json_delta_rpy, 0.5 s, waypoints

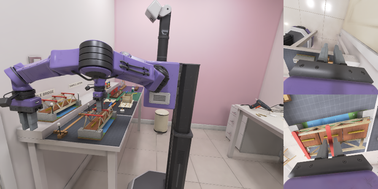R 423 65 121, 0 0 -100, 5 -100 0, 21. L 560 420 162, 0 0 -100, 100 5 0, 21. Base. Camera 47 855 449, 13 -96 -25, -99 -14 5

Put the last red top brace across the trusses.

{"right": {"position": {"x": 18.7, "y": -37.4, "z": 38.6}, "rotation": {"roll": 0.0, "pitch": -0.1, "yaw": 4.3}}, "left": {"position": {"x": -0.1, "y": -0.1, "z": 0.1}}}
